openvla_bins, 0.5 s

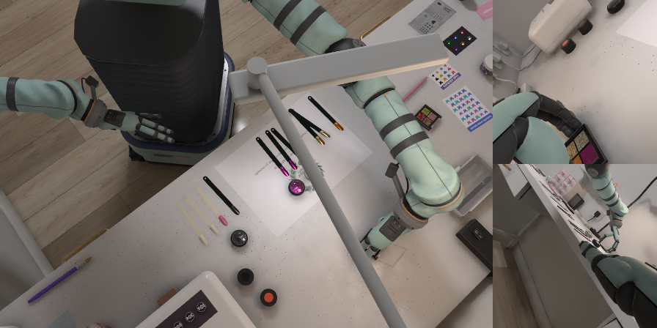R -240 -67 1001, 33 41 85, 90 12 -41, 22, tips 47 87 63, 22 118 85, 4 126 89. L 259 161 882, -1 35 94, 68 -69 26, 48, tips 11 -7 104, 17 -67 105, 3 -67 106. Camera 1648, 0 -34 -94

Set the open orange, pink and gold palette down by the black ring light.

128 128 128 128 128 128 71 128 128 128 128 128 128 128 128 128 128 128 128 128 128 128 197 129 134 128 128 122 128 128 122 128
